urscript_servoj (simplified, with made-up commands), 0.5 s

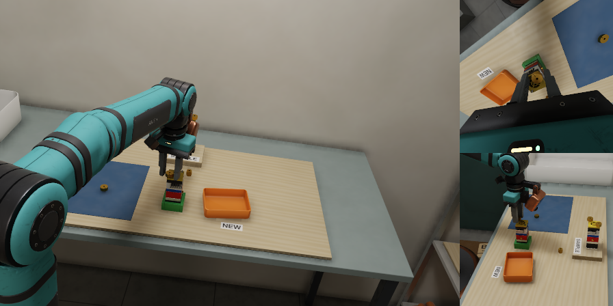R joints 3 -5 106 0 79 1, 600 -26 953, 0 0 -100, 6 100 0, 30. Camera -322 -348 1652, 83 15 -53, 26 -96 13
servoj([0.0500, -0.0934, 1.8508, 0.0025, 1.3795, 0.0101])
rq_move(184)

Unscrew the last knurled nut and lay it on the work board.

servoj([0.0482, -0.0943, 1.8523, 0.0006, 1.3785, 1.2880])
